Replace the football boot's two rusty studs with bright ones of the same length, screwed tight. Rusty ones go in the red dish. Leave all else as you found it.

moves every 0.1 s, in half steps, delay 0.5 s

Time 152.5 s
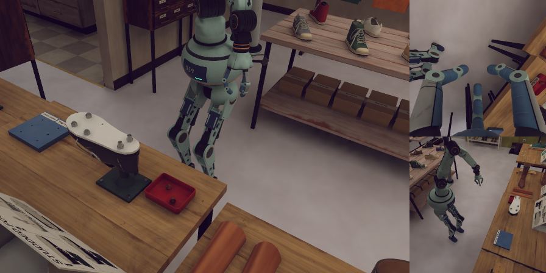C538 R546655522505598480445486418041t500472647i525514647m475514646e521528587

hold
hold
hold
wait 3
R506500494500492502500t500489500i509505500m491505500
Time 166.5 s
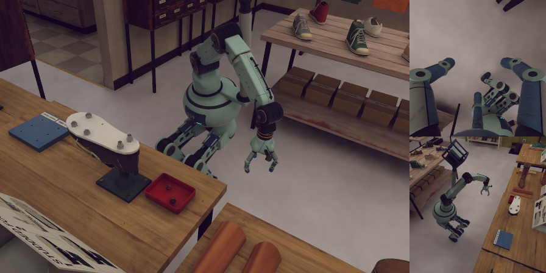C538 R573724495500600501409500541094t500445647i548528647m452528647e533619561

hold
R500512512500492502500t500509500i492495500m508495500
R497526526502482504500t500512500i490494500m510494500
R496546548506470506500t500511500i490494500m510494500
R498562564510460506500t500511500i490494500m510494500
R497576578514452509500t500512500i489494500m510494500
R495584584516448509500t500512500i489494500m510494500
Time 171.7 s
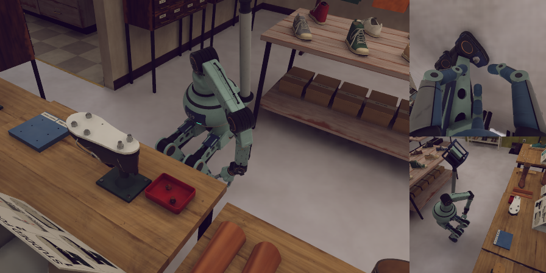C538 R549851596464587535470525408044t500470646i526515647m474515647e559712556

hold
hold
hold
hold
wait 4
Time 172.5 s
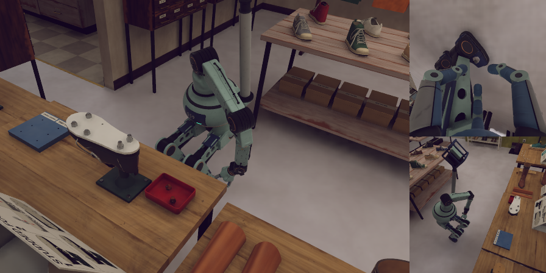C538 R549851596464587535470525408044t500470646i526515647m474515647e559712556

hold
hold
hold
hold
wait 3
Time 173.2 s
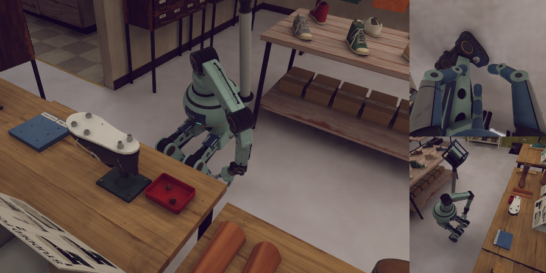C538 R549851596464587535470525408044t500470646i526515647m474515647e559712556

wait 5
R500502500502494498500t500507500i494496500m506496500
R500504502506488496500t500512500i489494500m510494500
R500506502510478492500t500512500i489494500m510494500
R502506502514470489500t500502500i496498499m503498499
R502508504519460485500t500505498i492496497m508496497
R500510504521454483500t500501499i498499499m502499499
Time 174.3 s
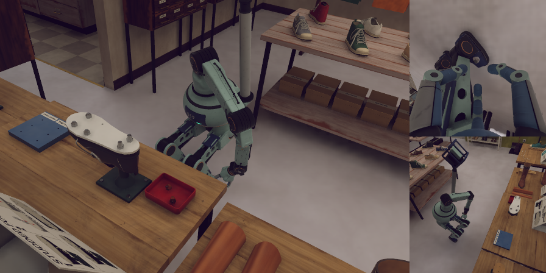C538 R549851596464587535470525408044t500470646i526515647m474515647e559712556

R500510504523450483500t500505498i494497498m505497498
R502510506525450483500t500504499i495497498m504497498
R502510504523454483500
R500510502521458485500
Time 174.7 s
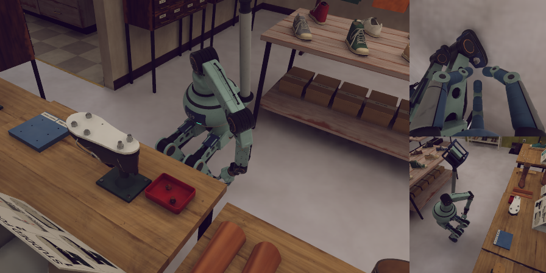C538 R549852597464586536489534407023t500480647i516509646m483510646e559713557

R500508504518464487500t500497501i503501502m497502502
R500506504516468489500t500500501i499499500m501500500
R500506502512474490500t500498501i503501502m497502502
R502504502510480492500t500503499i497499499m502499499
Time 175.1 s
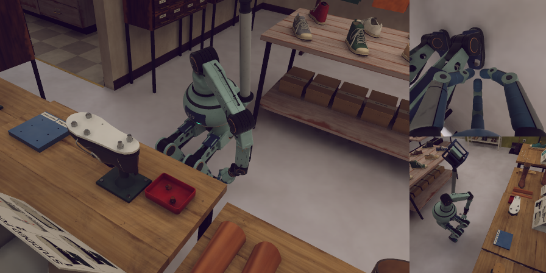C538 R550854598462585536529548417010t500485645i510506644m489506644e560716559

R502502500506486494500t500498501i504502502m496502502
R500502500504492496500t500501500i499500500m501500500
Rt500498502i504502502m498501502
Rt500499501
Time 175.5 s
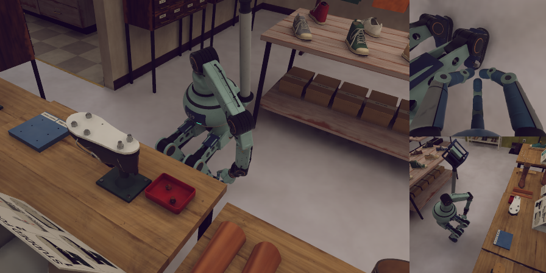C538 R549856599461584537554554435010t500485645i510506644m489506644e560718560

hold
hold
hold
hold
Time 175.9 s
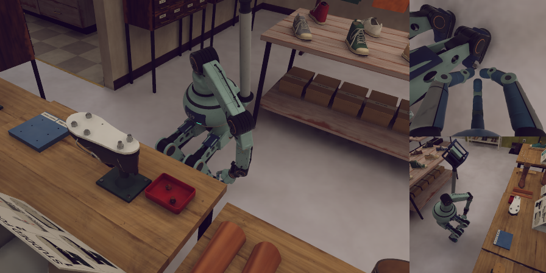C538 R550856599460584537561554443012t500485646i511506645m488507645e560718561

hold
hold
hold
hold
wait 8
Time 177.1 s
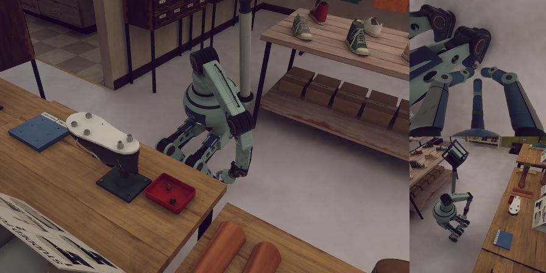C538 R550856599461584537561554443015t500484647i513508647m486508646e560719561

hold
hold
hold
hold
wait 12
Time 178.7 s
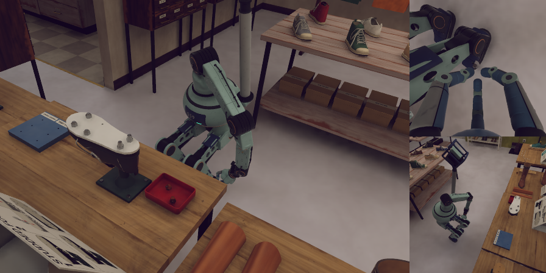C538 R550856599461584537561554443015t500484647i513508647m486508646e560719561

hold
hold
hold
hold
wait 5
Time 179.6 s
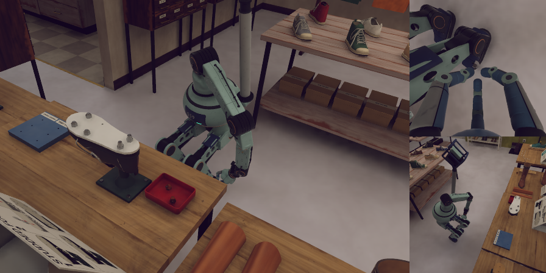C538 R550856599461584537561554443015t500484647i513508647m486508646e560719561

hold
hold
hold
hold
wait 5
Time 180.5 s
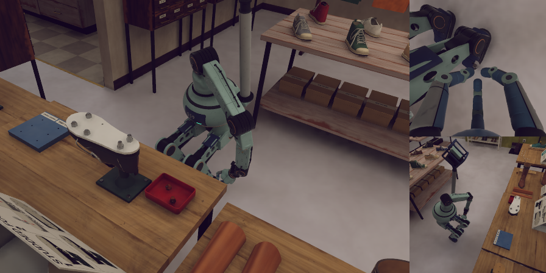C538 R550856599461584537561554443015t500484647i513508647m486508646e560719561

hold
hold
hold
hold
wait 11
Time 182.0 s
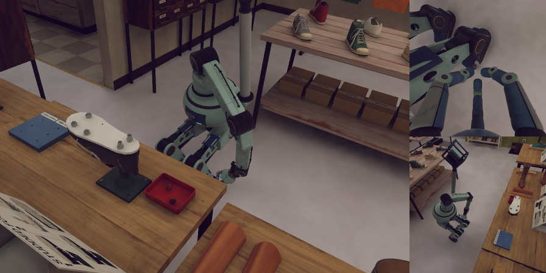C538 R550856599461584537561554443015t500484647i513508647m486508646e560719561

hold
hold
hold
hold
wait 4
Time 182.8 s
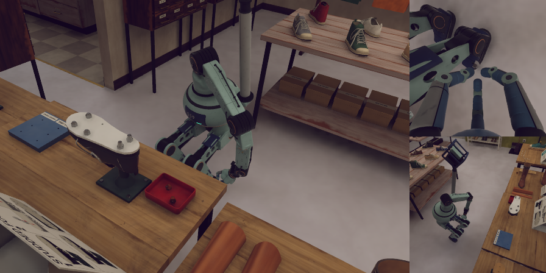C538 R550856599461584537561554443015t500484647i513508647m486508646e560719561

hold
hold
hold
hold
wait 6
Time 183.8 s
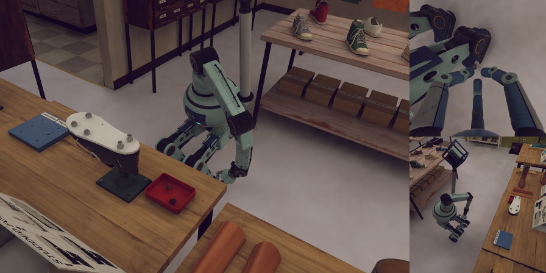C538 R550856599461584537561554443015t500484647i513508647m486508646e560719561

hold
hold
hold
hold
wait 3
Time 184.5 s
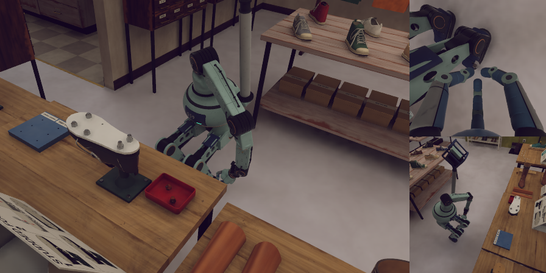C538 R550856599461584537561554443015t500484647i513508647m486508646e560719561

hold
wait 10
R500500500496504504500t500504500i497498500m503498500
R498500498492510508500t500503499i497498499m503498499
R494500498484518511500t500506498i493496497m507496497
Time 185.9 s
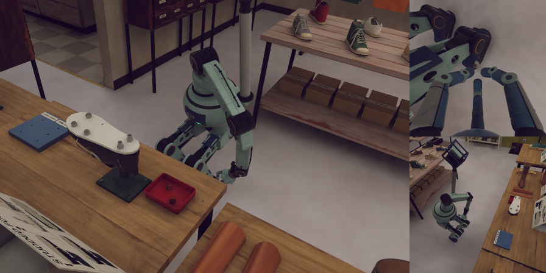C538 R550856599461584537561554443015t500484647i513508647m486508646e560719561

R492502496475526515500t500501499i498499499m501499499
R490502496467534519500t500503499i496498498m504498498
R488500496461540523500t500499501i501501501m499501501
R488500494459542523500t500502499i497498499m503498499
R490500494457542520500t500503498i496498498m504498498
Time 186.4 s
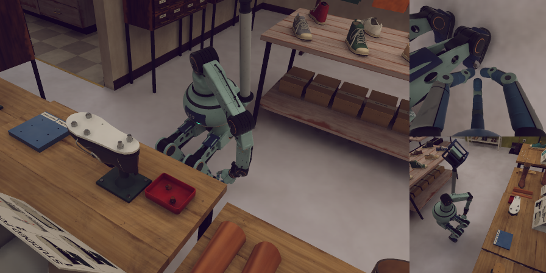C538 R549856599459584536558554439011t500486647i511506647m488507646e561719561

R490500496459540519500t500500501i501500501m499501501
R490502496461538517500t500502500i498499499m502499499
R490502496468532513500i497498498m503499498
R492500496472528509500t500499500i500500501m500500501
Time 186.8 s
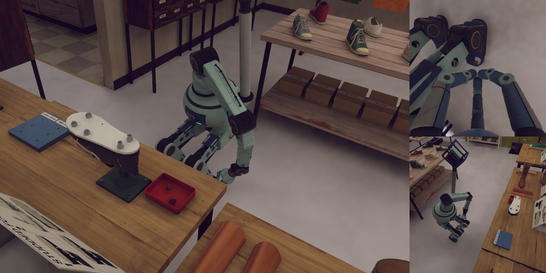C538 R547857598455585528533544416004t500489645i508505645m492505645e563719562

R494500496476522507500t500502499i496498499m503498499
R496500498480516505500t500500501i501501501m498501501
R498500498486512503500t500499501i503502501m498501501
R498500500492508504500
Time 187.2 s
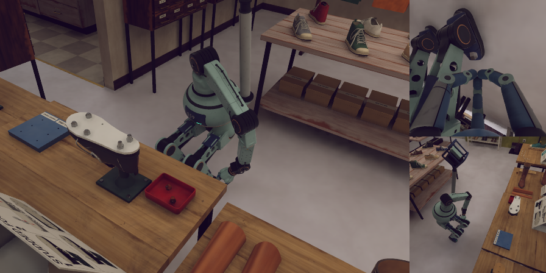C538 R545857596449585517500520402002t500490646i507504645m492504645e566719565

Ri502501501m499501501
hold
hold
hold
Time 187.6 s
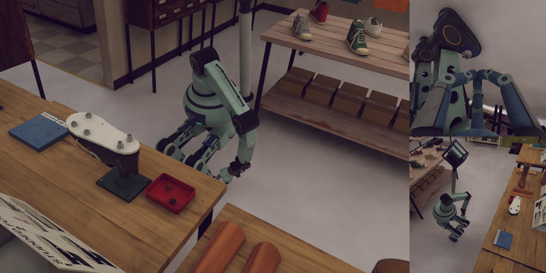C538 R543857595447584511482501402001t500491645i507503645m493504645e567720566

hold
hold
hold
hold
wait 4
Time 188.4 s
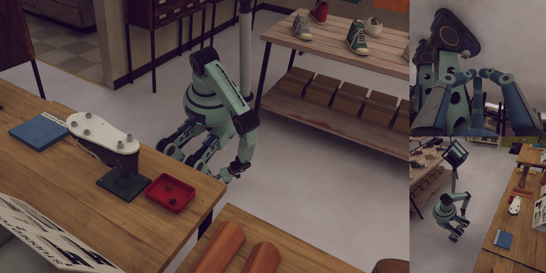C538 R543857595446583510478497402006t500489646i510505647m491505646e568720567

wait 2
R500502500
R500506502496498500500
R498508504492498500500
R498508504492498502500
R496510504492498502500
R496510504492498502500
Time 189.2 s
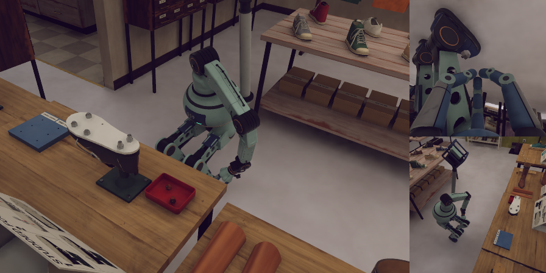C538 R543857595446583510478497402006t500489646i510505647m491505646e568720567

R496510504494498500500
R498510502494498500500
R496510502494498500500
R496510502
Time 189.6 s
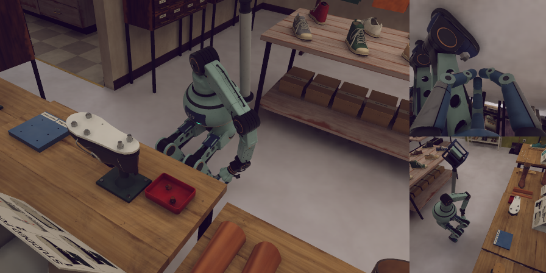C538 R543858596445583506480493402006t500489646i510505647m491505646e568722569

R494510502498500500500
R494508502498500500500
R496508502
R500504502
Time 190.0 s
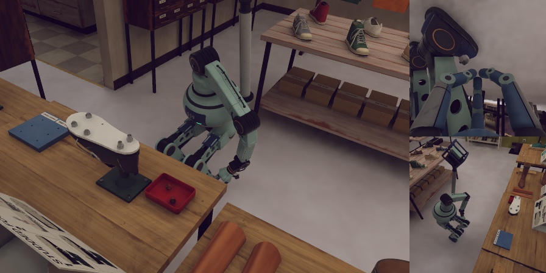C538 R542861596445583501481488403006t500489646i510505647m491505646e569725571

R504502506
R508500508
R508500508
R508500508
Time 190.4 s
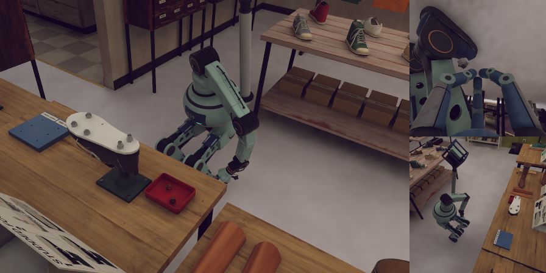C538 R541863597445583499481486403006t500489646i510505647m491505646e568727572

R508500510
R508500510
R508500508t500497501
R508502508
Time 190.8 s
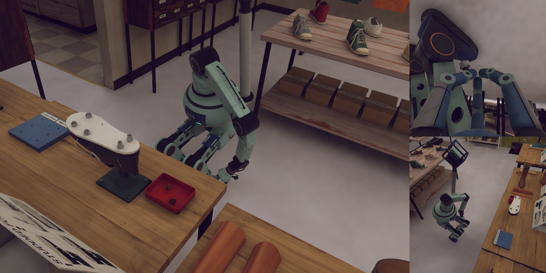C538 R541863598445583499482486403006t500489646i510505647m491505646e569728573

R508502510t500498501
R508500510
R508500508
R508500506
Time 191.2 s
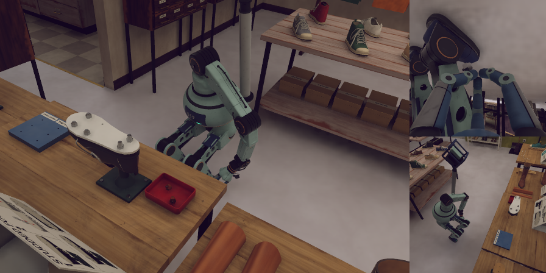C538 R543863600445583499482486403005t500491646i510505647m491505646e571727575

R510500506
R510500506
R510500506
R510500506
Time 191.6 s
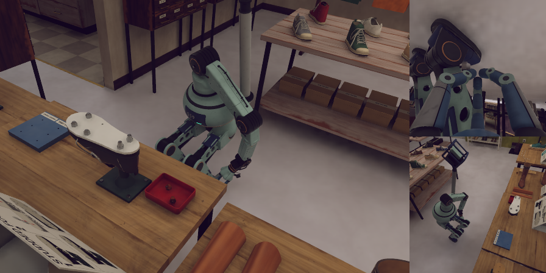C538 R545863602445583498482486403006t500488647i510505647m491505646e573727577

R510500504
R510500502
hold
hold
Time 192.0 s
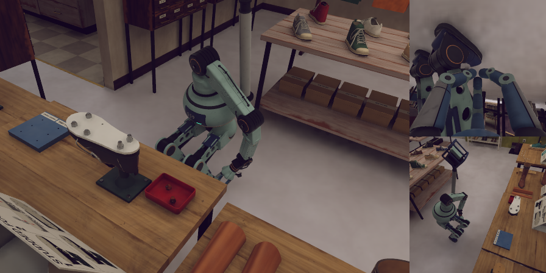C538 R547863603445583498482486403006t500489647i510505647m491505646e575727579

hold
hold
hold
R500496500
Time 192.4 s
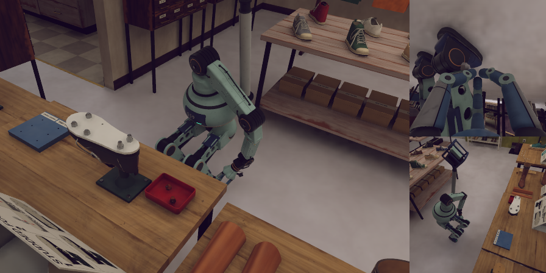C538 R549863604445583498482486403006t500489647i510505647m491505646e577727581

R498492500500498500500
R498488500502496500500
R500486502504494498500
R500486504506492498500
R500488506508490496500
R502492510510490496500
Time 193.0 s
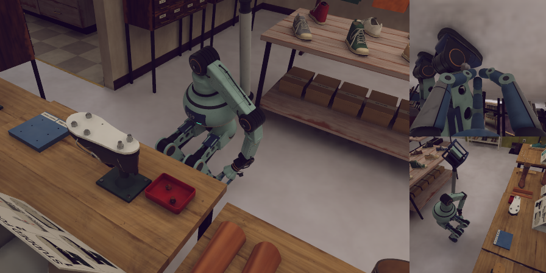C538 R549863604445583499482486403006t500489647i510505647m491505646e577727581

R502496512510490496500
R504498512508492496500
R504498510506492498500
R504498508504494498500
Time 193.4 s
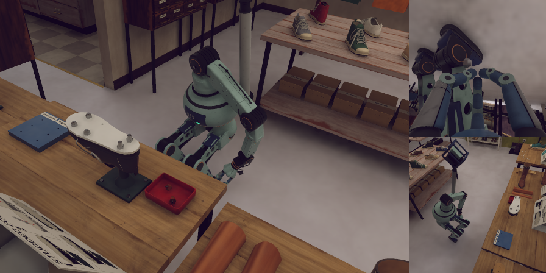C538 R549860604446584498486489402006t500489647i510505647m491505646e578724580

R504498508
R502498504502500500500
hold
hold
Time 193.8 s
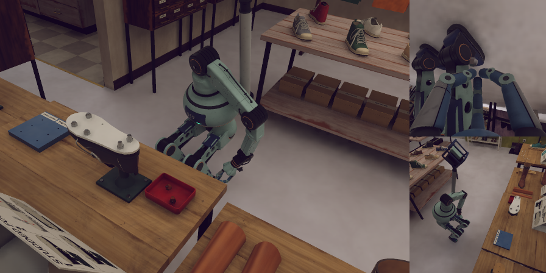C538 R549859607448586500493496400006t500489647i510505647m491505646e579722580

hold
hold
R498506502
R496510502
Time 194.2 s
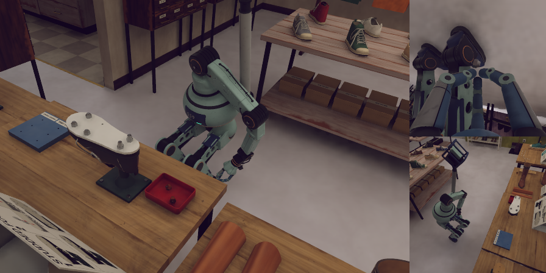C538 R550858608449586501496498400006t500489647i510505647m491505646e580721580

R498510502
R500508500500500498500
R500508500
R500508500
R500506500
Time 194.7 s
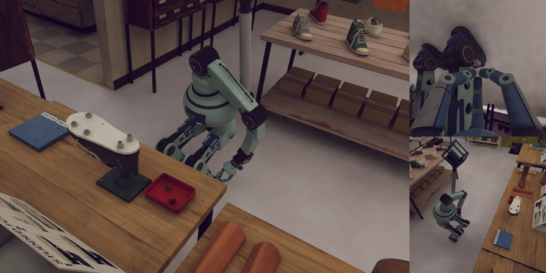C538 R550859609449586501495498400006t500489647i510505647m491505646e580722580

hold
hold
R500506498
hold
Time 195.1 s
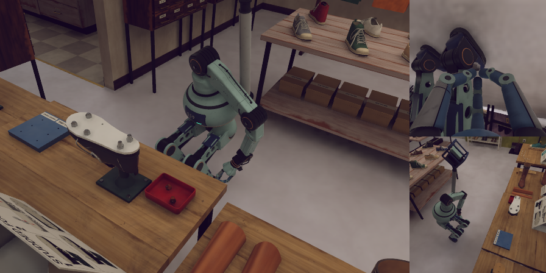C538 R550861609449586501495499400006t500489646i510505647m491505646e579724581

hold
Rt500499501
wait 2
R500504500t500499502
R500502498
R500502496
R500504494
R502504494
R502504492
R502504490t500500499
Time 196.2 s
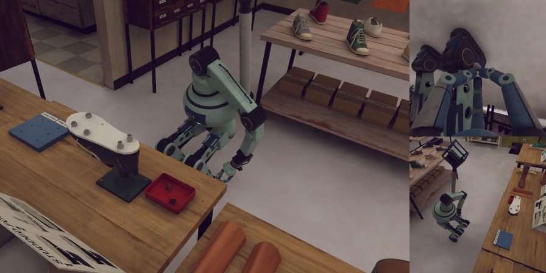C538 R550861609449586501495499400006t500489647i510505647m491505646e579724580

R502502492
R502502492
R502500492
R502498492
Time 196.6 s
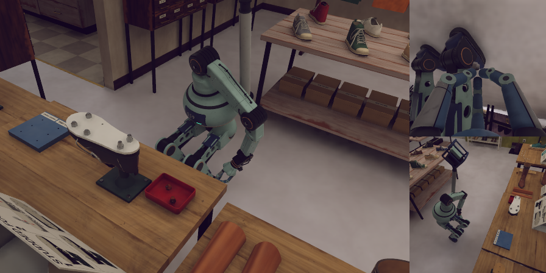C538 R550861608449586501495499400006t500488648i510505647m491505646e579723580

R502500492
R502500492t500501500
R502500492
R504502492
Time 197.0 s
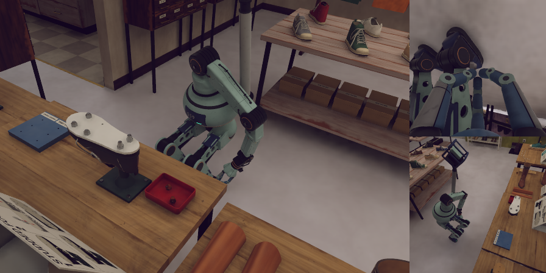C538 R551861606450586501495499400006t500489647i510505647m491505646e578723579

R504502494
R502502494
R502502494
hold
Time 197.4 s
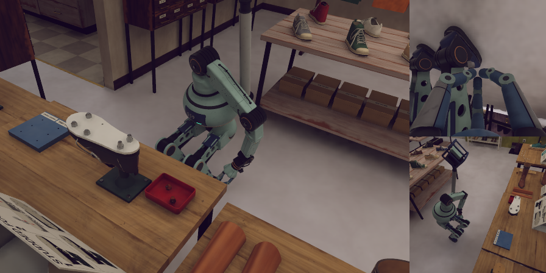C538 R551861604450586501495498400006t500489647i510505647m491505646e578723578

R500498500
R498492500
R498486502
R498484510
